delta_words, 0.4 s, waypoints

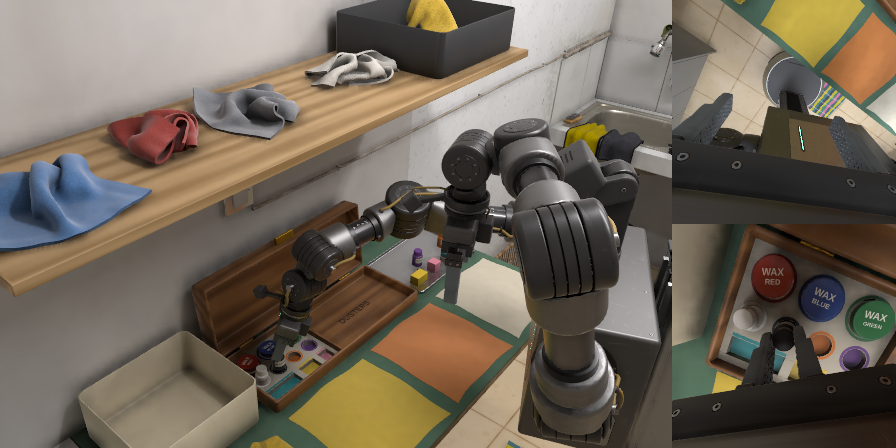R -129 988 1079, -31 95 3, 11 0 99, 23. L 200 605 843, 0 100 0, 32 0 95, 110. Base. Camera 1060, 0 52 86, 100 0 0

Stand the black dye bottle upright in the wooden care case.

R down 10 close 6 L right 0 B500500500
